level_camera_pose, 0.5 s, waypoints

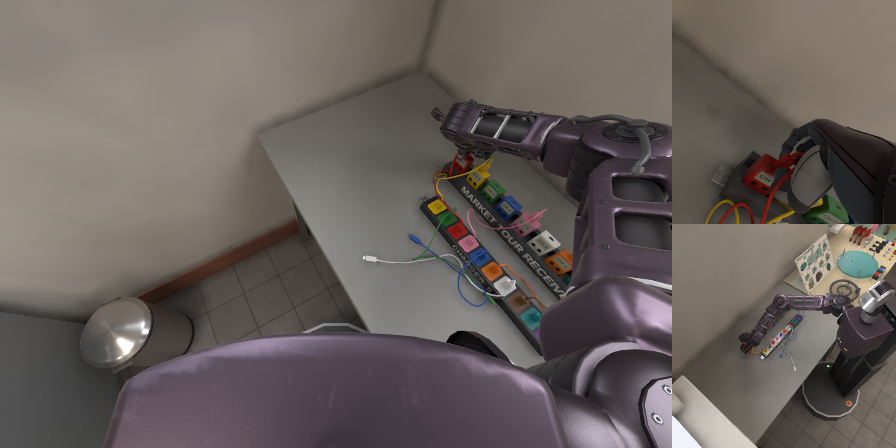R 346 544 476, 9 99 6, 92 -11 38, 3, tips 14 27 90, 18 47 91, 5 38 56, -8 34 51, -18 34 46. Base. Head 0 63. Camera 1434, 0 89 45, 100 0 0
R586636369509599506592489538003t500500500i500500500m500500500r500500500l500500500 B500500500 E500500

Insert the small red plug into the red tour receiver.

R586636369509599506592489539015t500492501i496511500m500499506r500500502l500499505 E501500
